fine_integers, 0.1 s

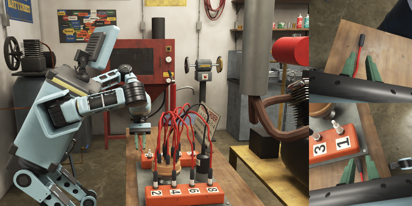R 419 -146 878, -1 -62 -79, -100 2 0, 25. L 426 298 863, 1 60 -80, 100 3 3, 25. Base. Camera 374 -1489 1407, 9 97 -22, 100 -9 -1
41888,-14587,87796,18161,-18547,6254,2534,42600,29815,86328,-18193,-18892,-6402,2539,0,0,0

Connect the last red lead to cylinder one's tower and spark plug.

42767,-11285,86023,17734,-17784,7030,2534,42591,31158,85754,-17767,-17972,-7004,2539,-3,-25,0
